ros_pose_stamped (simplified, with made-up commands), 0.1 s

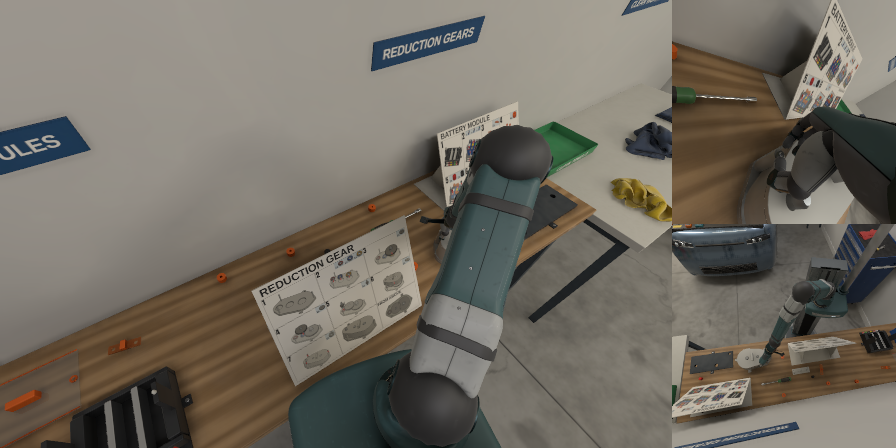R 507 -372 72, 2 -1 -100, 75 -66 2, 8, tips 18 30 106, 18 64 108, 7 43 74. Base. Head -17 50. Camera 14 150 853, 62 -19 -76, -29 -96 0
pose: {position: {x: 0.5066, y: -0.3717, z: 0.0717}, orientation: {x: 0.911, y: 0.411, z: 0.006, w: 0.011}}
gripper: {position: 0.0085}
thumb: {thumb_x: 0.0179, thumb_y: 0.0303, thumb_z: 0.1060}
index: {index_x: 0.0180, index_y: 0.0643, index_z: 0.1080}
middle: {middle_x: 0.0066, middle_y: 0.0432, middle_z: 0.0741}
base: {forward: 0.0000, left: 0.0000, turn_left: 0.000}
head: {pan: -0.298, tilt: 0.870}

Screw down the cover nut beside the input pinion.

pose: {position: {x: 0.5068, y: -0.3715, z: 0.0709}, orientation: {x: 0.911, y: 0.411, z: 0.006, w: 0.011}}
gripper: {position: 0.0082}
thumb: {thumb_x: 0.0179, thumb_y: 0.0302, thumb_z: 0.1065}
index: {index_x: 0.0180, index_y: 0.0645, index_z: 0.1081}
middle: {middle_x: 0.0066, middle_y: 0.0434, middle_z: 0.0737}
